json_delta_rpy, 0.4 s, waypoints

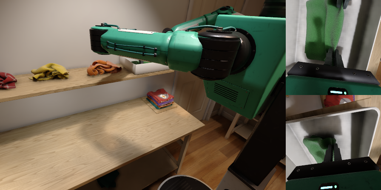R 686 -94 430, 26 10 -96, -97 6 -25, 6. L 697 47 428, 22 -32 -92, -97 7 -25, 8. Base. Camera -134 636 757, 69 -52 -51, -57 -82 7

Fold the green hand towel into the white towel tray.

{"right": {"position": {"x": -2.7, "y": -0.6, "z": -1.4}, "rotation": {"roll": 0.0, "pitch": 0.1, "yaw": 0.0}, "grip": 0.04}, "left": {"position": {"x": -2.9, "y": 0.6, "z": -1.2}, "rotation": {"roll": 0.1, "pitch": 0.2, "yaw": 0.0}, "grip": 0.04}, "base": {"forward": 0.2, "left": 0.0, "turn_left": 0.0}}
